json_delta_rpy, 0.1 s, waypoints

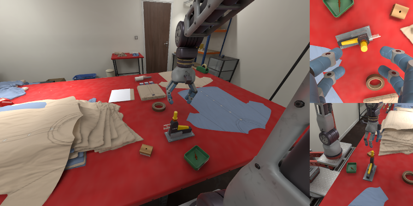R 693 -63 269, 0 0 -100, 27 96 0, 60, tips 18 -38 146, 18 38 147, -18 38 147, -18 -38 147. Base. Camera 321 165 527, 80 -23 -55, -28 -96 0

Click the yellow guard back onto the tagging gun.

{"done": true}
